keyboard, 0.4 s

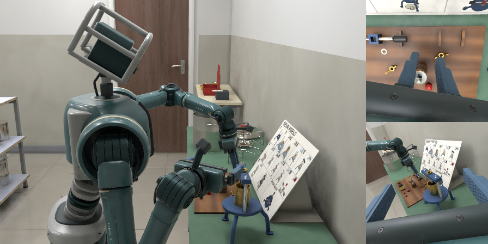R 84 331 842, 47 7 88, 88 3 -48, 110. L 210 531 1349, 25 97 -1, -23 5 -97, 28. Base. Camera 655, 0 26 97, 100 0 0

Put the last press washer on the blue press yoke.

L> d1 f58 w85 q2 j11
